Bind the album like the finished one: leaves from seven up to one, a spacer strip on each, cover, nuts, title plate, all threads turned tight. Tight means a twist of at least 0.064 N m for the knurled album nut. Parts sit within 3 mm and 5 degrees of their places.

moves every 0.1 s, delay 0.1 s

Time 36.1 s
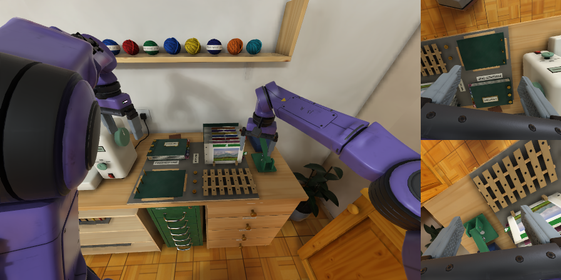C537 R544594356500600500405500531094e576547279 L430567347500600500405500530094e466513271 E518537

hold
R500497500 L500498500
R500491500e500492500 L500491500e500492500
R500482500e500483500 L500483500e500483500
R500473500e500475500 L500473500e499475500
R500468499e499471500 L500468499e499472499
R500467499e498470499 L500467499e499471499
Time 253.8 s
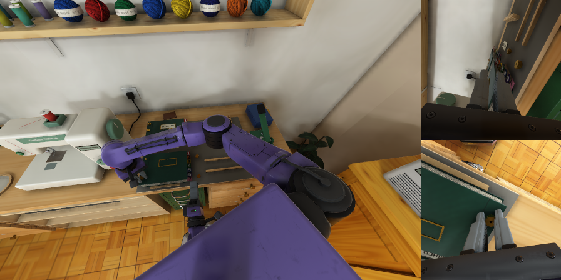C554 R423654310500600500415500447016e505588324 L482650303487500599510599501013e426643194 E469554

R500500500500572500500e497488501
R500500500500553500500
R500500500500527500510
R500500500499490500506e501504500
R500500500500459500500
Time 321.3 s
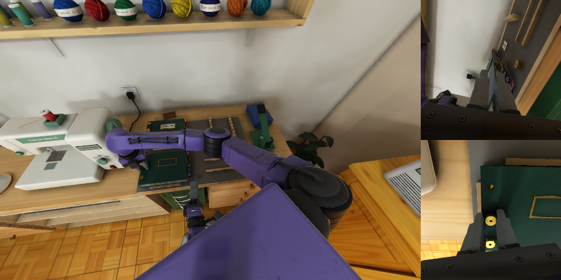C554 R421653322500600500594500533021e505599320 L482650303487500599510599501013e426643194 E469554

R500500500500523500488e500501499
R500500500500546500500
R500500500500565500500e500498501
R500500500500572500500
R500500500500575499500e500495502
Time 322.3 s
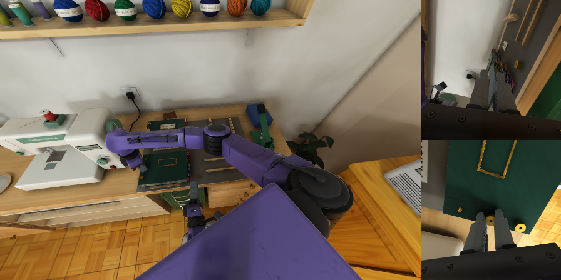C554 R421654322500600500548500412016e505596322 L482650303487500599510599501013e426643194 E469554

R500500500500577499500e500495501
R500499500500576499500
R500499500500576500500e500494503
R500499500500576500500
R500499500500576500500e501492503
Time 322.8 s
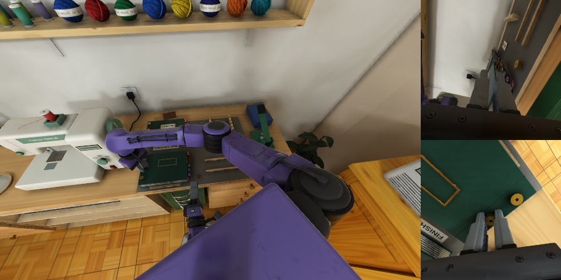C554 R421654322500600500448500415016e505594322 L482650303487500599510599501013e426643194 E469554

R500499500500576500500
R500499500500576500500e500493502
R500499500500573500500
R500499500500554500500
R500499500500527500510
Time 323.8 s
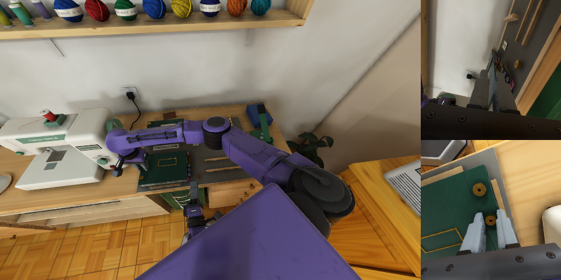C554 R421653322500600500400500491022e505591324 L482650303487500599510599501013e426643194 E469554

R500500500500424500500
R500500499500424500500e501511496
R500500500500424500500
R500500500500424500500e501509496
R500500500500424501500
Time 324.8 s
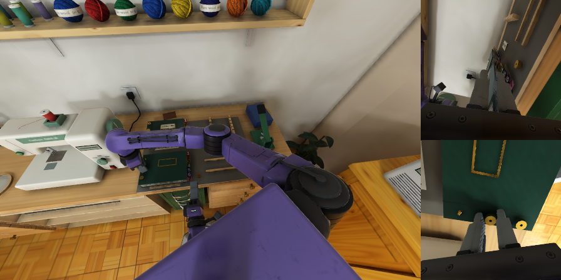C554 R421654322500600500565499424022e505597321 L482650303487500599510599501013e426643194 E469554

R500500501500424501500
R500500500500424501500e501508497
R500500500500428501500
R500500500500447500500
R500500500501473500487
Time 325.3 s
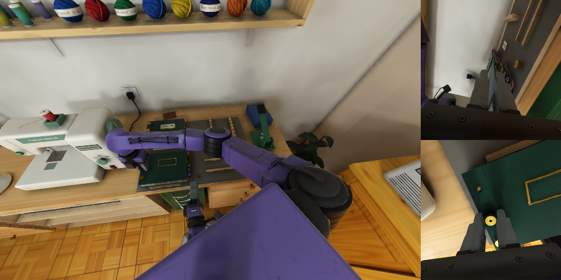C554 R421654322500600500600500507022e505599320 L482650303487500599510599501013e426643194 E469554

R500500500501510500500e500501499
R500500500500542500500
R500500500500563500500e500498501
R500500500500572500500
R500500500500575500500e500497502
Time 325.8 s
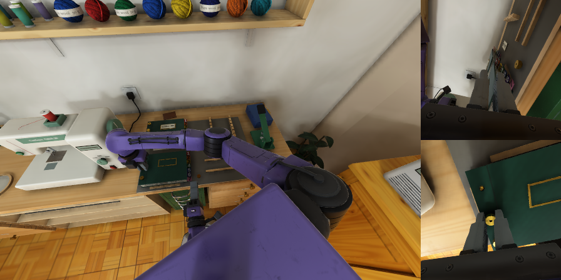C554 R421654322500600500600500495016e505599320 L482650303487500599510599501013e426643194 E469554

R500500500500576500500
R500500500500576500500e500496502
R500500500500576499500
R500500500500576499500e500495501
R500500500500576500500
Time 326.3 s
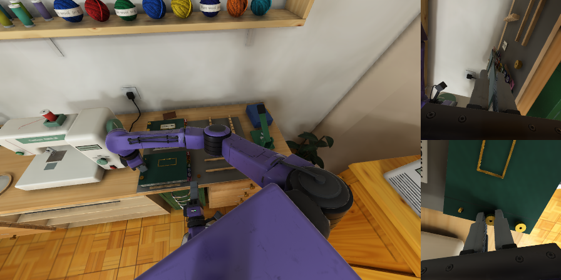C554 R421654322500600500547500412016e505597322 L482650303487500599510599501013e426643194 E469554

R500499500500576500500e500495502
R500499500500576500500
R500499500499576500500e500494503
R500499500500577500500
R500499500500577500500e499494502
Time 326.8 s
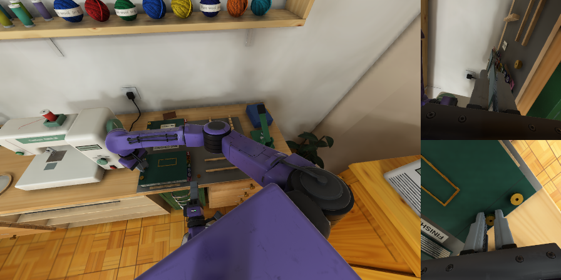C554 R421654322500600500447500415016e505594322 L482650303487500599510599501013e426643193 E469554

R500499499500577500500
R500499499500576500500e500493502
R500499499500572500500
R500499499500553500500
R500499499500528500510
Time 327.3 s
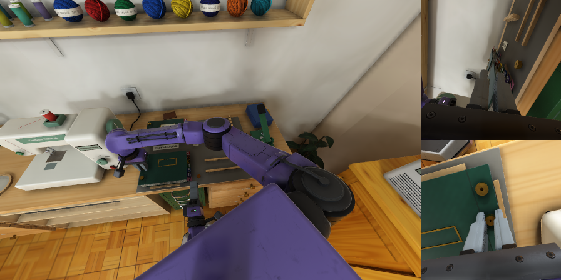C554 R421654322500600500400500503016e505591323 L482650303487500599510599501013e426643193 E469554

R500499499500493500505e500503499
R500499500500464500500
R500500500500446500500e501509498
R500500501500438500500
R500501500500435500500e502508498
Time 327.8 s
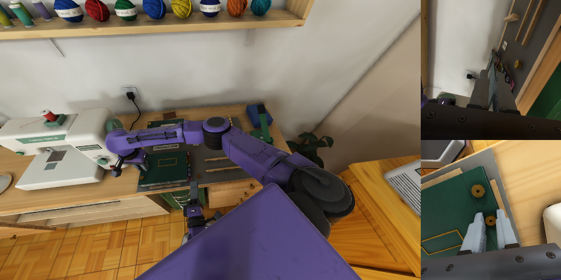C554 R421654322500600500400500496021e505591324 L482650303487500599510599501013e426643194 E469554

R500500500500434500500e501509497
R500500500500433500500
R500500500500433500500e500508497
R501500500500433500500
R500500500500433500500e501508497
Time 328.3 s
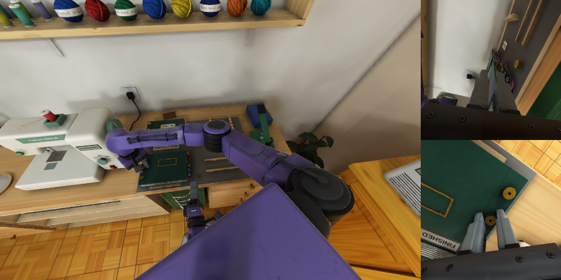C554 R421654322500600500441500419021e505594323 L482650303487500599510599501013e426643194 E469554

R501500500500433500500
R500500500500437500500e499508496
R500500500500454500500
hold
R500500500500489500500
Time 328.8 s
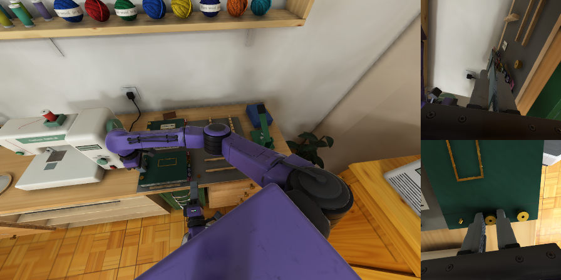C554 R421654322500600500523500403021e505596322 L482650303487500599510599501013e426643194 E469554

hold
hold
hold
R500500500500520500488
R500500500500541500500e501496502
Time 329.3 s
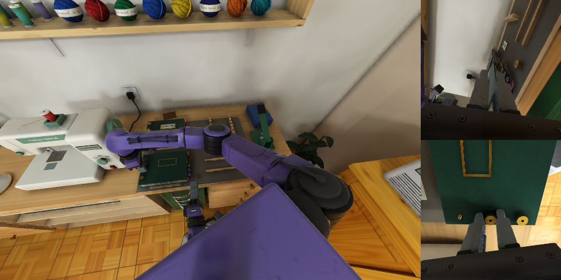C554 R421654322500600500533500405021e505597321 L482650303487500599510599501013e426643194 E469554

R500500500500557500500
R500500500500564500500e500496502
R500500500500566500500
R500500500500566500500e500495502
R500500500500566500500
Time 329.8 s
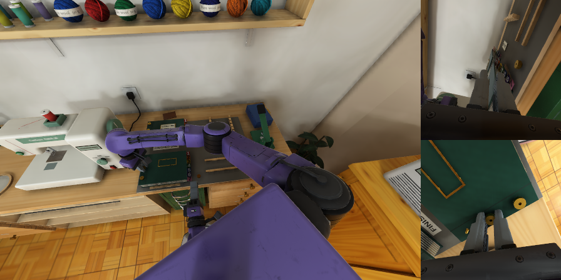C554 R421654322500600500465500406015e505595322 L482650303487500599510599501013e426643194 E469554

R500500500500566500500e500495502
R500500500500567500500
R500500500500567500500e499494502
R500500500500567500500
R500500500500563500500e499493502
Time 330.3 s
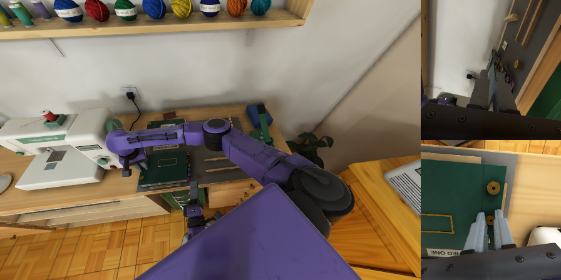C554 R421654322500600500402500480015e505591324 L482650303487500599510599501013e426643194 E469554

R500500500500546500500
R500500500500524500510
R500500500500491500506
R500500500500463500500e500507498
R500500500500444500500
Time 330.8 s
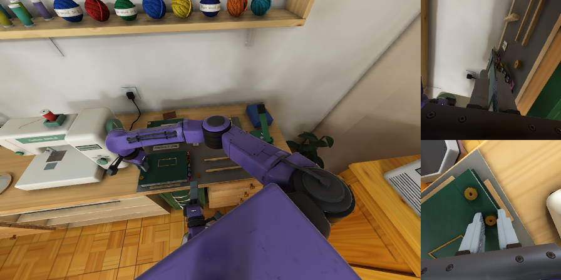C554 R421654322500600500403500523021e505590324 L482650303487500599510599501013e426643194 E469554

R500500500500435500500e500510497
R500500500500433500500
R500500500500432500500e500509497
R500500500500431500500
R500500500500431500500e500510496
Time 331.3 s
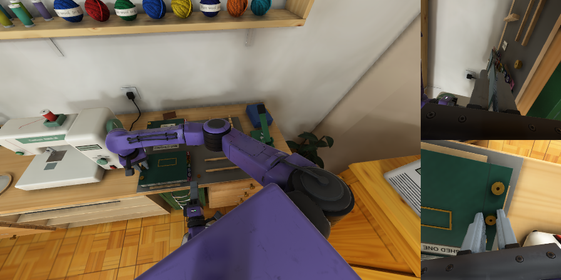C554 R421654322500600500417500444021e505593323 L482650303487500599510599501013e426643194 E469554

R500500500500431500500
R500500500500431500500e500507497
R500500500500432500500
R500500500500432500500e500507497
R500500500500431500500
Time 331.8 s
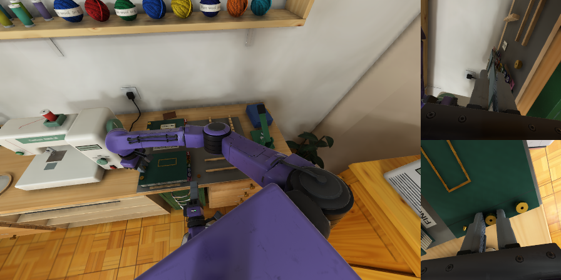C554 R421654322500600500497500400021e505595322 L482650303487500599510599501013e426643194 E469554

R501500500500435501500e501508498
R500500500500452501500
R501500500500476500487
R500500501500508500500
R500500500500535500500e499498501
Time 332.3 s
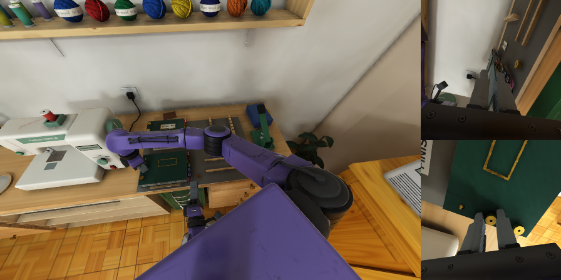C554 R421654322500600500567500426021e505598321 L482650303487500599510599501013e426643194 E469554

R500500500500553500500
R500500500500561500500e500496502
R500500500500564499500
R500500500500564499500e499495501
R500500500500564499500
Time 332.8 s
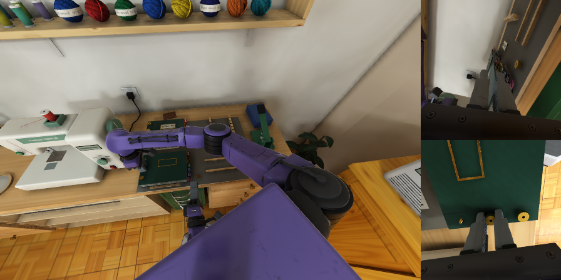C554 R421654322500600500510500401016e505596322 L482650303487500599510599501013e426643194 E469554

R500500500500564500500e500496502
R500500500500565500500
R500500500500562500500e501495502
R500500500500545500500
R500500500500526500500
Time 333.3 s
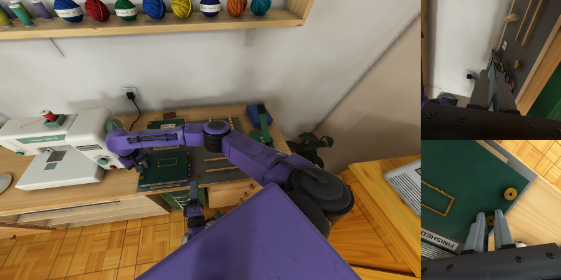C554 R421654322500600500430500428016e505593323 L482650303487500599510599501013e426643194 E469554

hold
hold
hold
hold
R500500500500519500500
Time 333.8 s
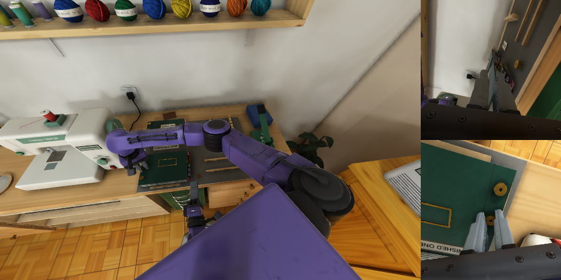C554 R421654322500600500416500446016e505593323 L482650303487500599510599501013e426643194 E469554

R500500500500535500500e500498501
R500500500500534500500
hold
R500500500500509500500
hold
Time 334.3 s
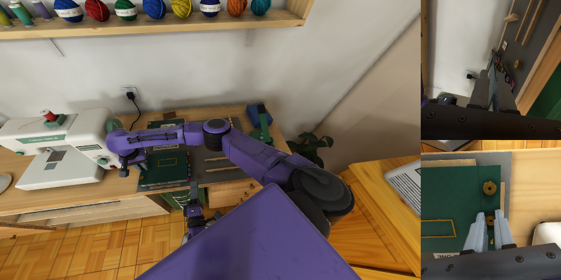C554 R421654322500600500403500474016e505592323 L482650303487500599510599501013e426643194 E469554

hold
hold
R500500500500514500500
R500500500500527500500
R500500500500526500500
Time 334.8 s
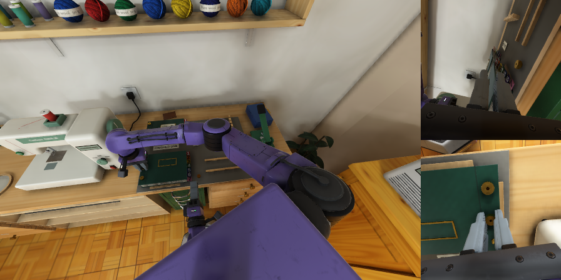C554 R421654322500600500402500479016e505592323 L482650303487500599510599501013e426643194 E469554

R500499500500517500500
Re500502500
hold
hold
hold
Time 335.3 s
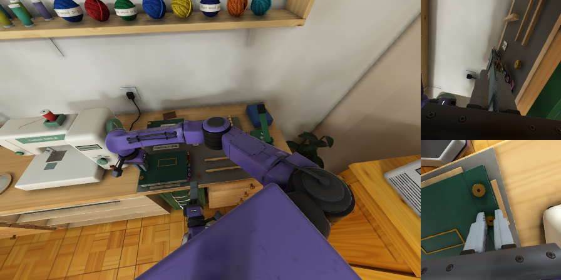C554 R421654322500600500400500502015e505591323 L482650303487500599510599501013e426643193 E469554

R500499500500515500500
R500499500500527500500
R500500500500527500500
hold
hold
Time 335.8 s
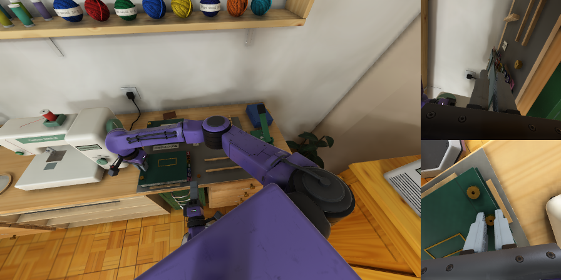C554 R421653322500600500402500522016e505589324 L482650303487500599510599501013e426643193 E469554

hold
hold
hold
R500500500500501500510
R500500500500500500507e500504499
hold
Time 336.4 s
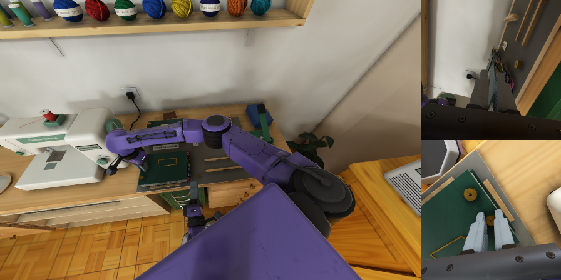C554 R421653322500600500404500528020e505589324 L482650303487500599510599501013e426643194 E469554

R500500500500500500500
R500499500
R500497500
R500495500500500500503
R502487500500499500500
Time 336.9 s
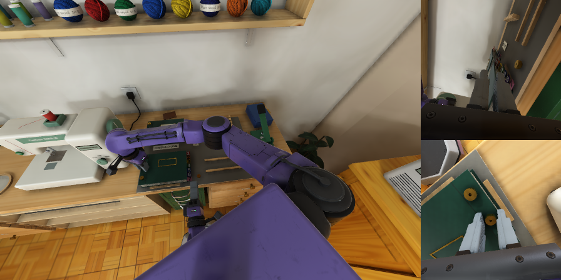C554 R421653322500600500404500528023e505590324 L482650303487500599510599501013e426643194 E469554

R505481500500496500500
R514481499500491500500
R523486499500485500500e521498516
R531492498500479500500e529502519
R535496498500476500500e533504519
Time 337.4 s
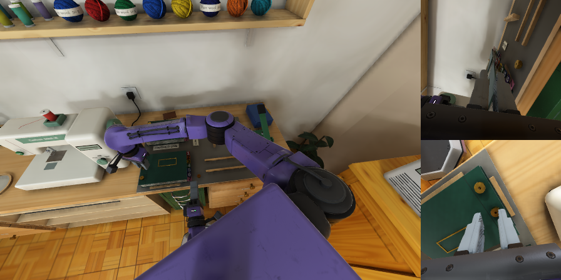C554 R425648322500600500402500521026e509587327 L482650303488500599510599501013e426643194 E469554

R537498497500474500500e534504518
R538499497500474500500e534505516
R538500497500474499500e535505514
R538500497500474499500e534506512
R538501497500474499500e534506510
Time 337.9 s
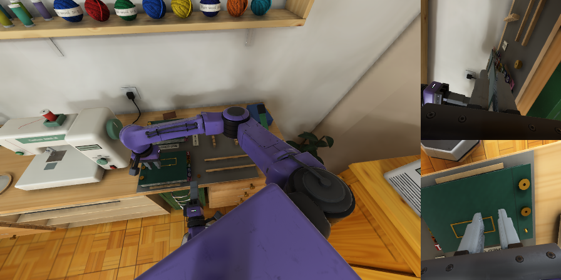C554 R440647321499600500401499483026e525589335 L482650303488500599510599501013e426643194 E469554

R538501497499474499500e535506509
R541501497499476499500e537505508
R545501496499478499500e540505507
R553502495500484500500e550501507
R561503493e557501504
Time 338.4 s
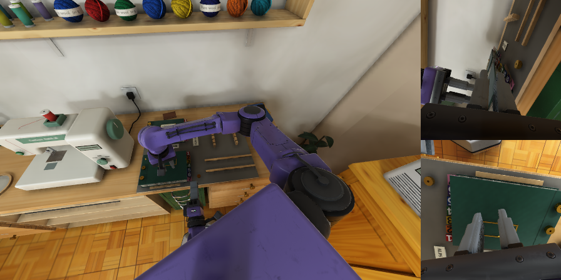C554 R455647319500600500411500454026e537591338 L482650303488500599510599501013e426643194 E469554

R567505492e564500501
R568507492500498499500e564501496
R558514493
R544522494
R527523496
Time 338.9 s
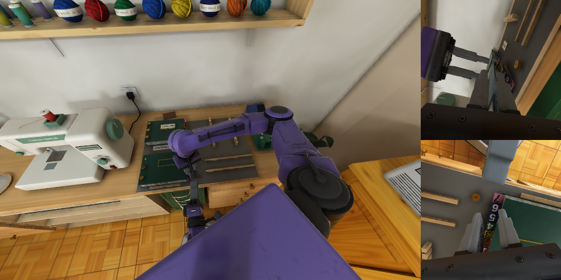C554 R479649317499600500416499446026e561592338 L482650303488500599510599501013e426643194 E469554

R513520498
hold
R502506500
hold
hold
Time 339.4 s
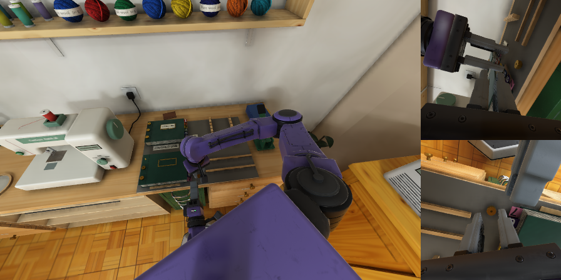C554 R486656316500600500416500446026e567594336 L482650303488500599510599501013e426643193 E469554

hold
R499505500
R499511499
R499518499
R499521499e499513496
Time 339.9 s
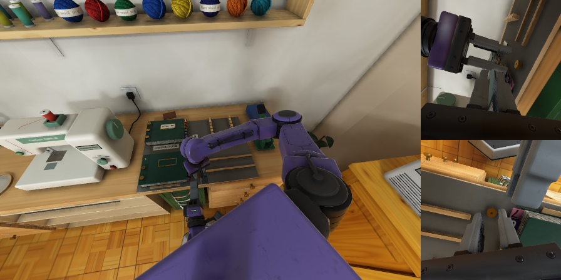C554 R486658316500600500416500446026e567594336 L482650303487500599510599501013e426643194 E469554

R499519499
R499514499
R499508500
hold
hold
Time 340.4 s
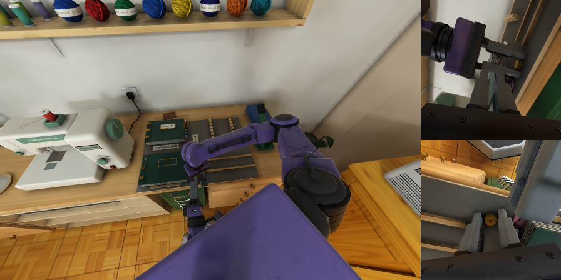C554 R485664315500600500416500446026e566598335 L482650303487500599510599501013e426643194 E469554

hold
R500500500500500500483
hold
hold
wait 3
R500493500
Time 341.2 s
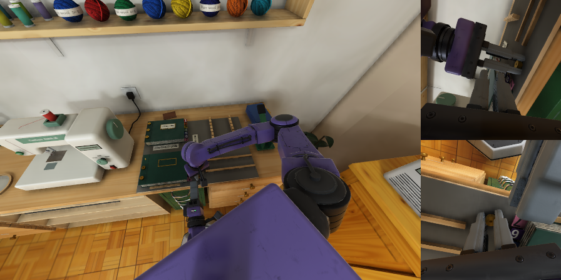C554 R485664316500600500416500446015e566598335 L482650303487500599510599501013e426643194 E469554

R500485500
R497470501500499500500
R494459501500497500500e495482507
R485456504500492500500e485483508
R477460506500487500500e478486508
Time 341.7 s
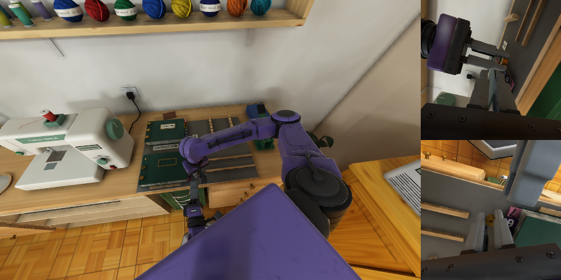C554 R484655316500600500417500445015e566594336 L482650303487500599510599501013e426643194 E469554

R469472509500482500500e470492507
R463483511500478500500e465498505
R459492511500476500500e462502503
R458494512500475500500e460504501
R457496512500474500500e461505499
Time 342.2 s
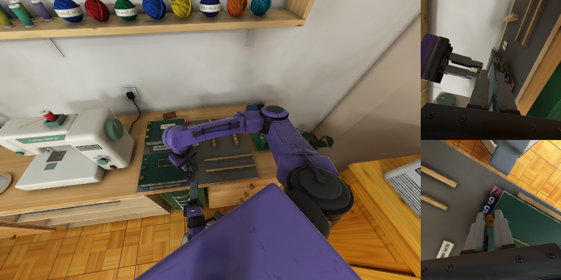C554 R471646320500600500434500425015e555592339 L482650303487500599510599501013e426643193 E469554

R457496512500474501500e461505497
R457496512500474501500e461505495
R456497512500474501500e460505493
R453499513500474501500e456506490
R448501514500474501500e452506486
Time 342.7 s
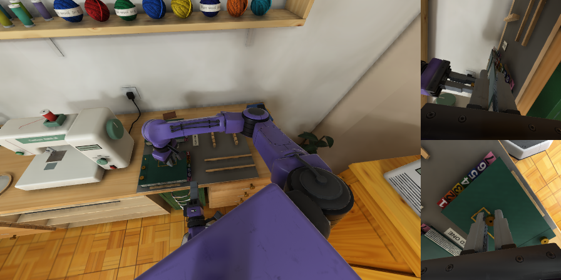C554 R454644325501600499465500406015e538593338 L482650303487500599510599501013e426643193 E469554

R442502516500474501500e446505481
R438504518501474501500e441504475
R437505518501475501500e439500470
R440506517501477501500e440496466
R453505513501482501500e451494469
